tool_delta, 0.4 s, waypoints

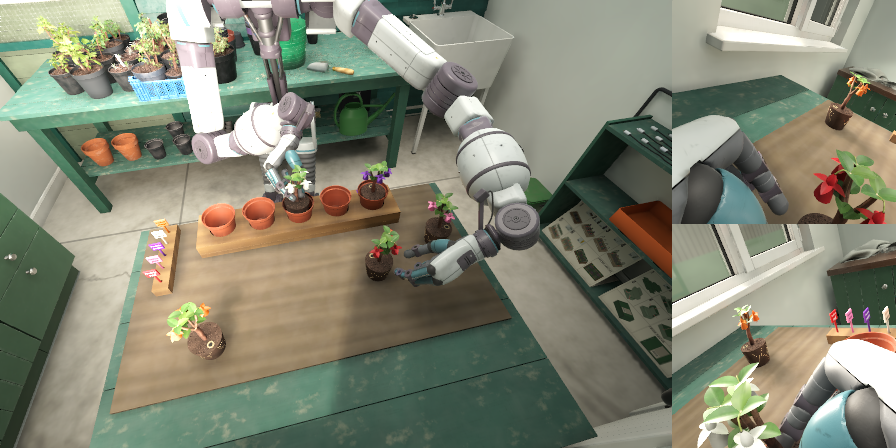R -121 598 615, 41 65 -64, -84 -1 -54, 0, tips 23 43 153, 25 69 154, 9 56 78. L 164 631 406, -66 64 39, 51 -1 86, 22, tips 21 -28 153, 22 -87 155, 9 -54 93. Base. Camera 733, -1 76 64, 100 1 0

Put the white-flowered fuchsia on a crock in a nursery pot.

R489500509500499499501t500500500i500500500m500500500 L500500500500500500501t500500500i500500500m500500500
